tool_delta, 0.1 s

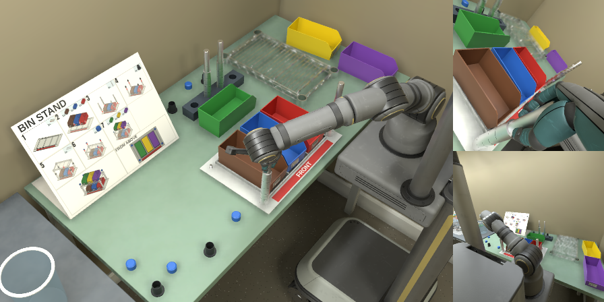R 115 977 829, 0 100 1, 44 0 90, 12, tips 13 25 104, 18 51 105, 3 49 105. Base. Camera 1146, 1 74 67, 100 -1 0

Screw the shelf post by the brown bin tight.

R501501500500500481498t500500500
